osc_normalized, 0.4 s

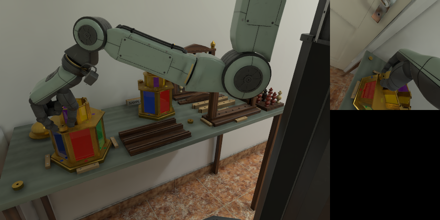R 551 44 155, 8 -19 -98, 93 37 0, 7, tips 14 37 149, 25 73 150, 8 52 85, -13 50 75. Base. Camera 201 469 423, 14 -89 -43, -99 -15 -1

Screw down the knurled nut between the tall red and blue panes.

[0.000, 0.000, 0.000, 0.000, 0.000, 0.000, 0.77, -0.016, -0.092, 0.014, -0.017, 0.087, 0.020, 0.000, 0.000, 0.000, 0.000, 0.000, 0.000, 0.000, 0.000, 0.000]
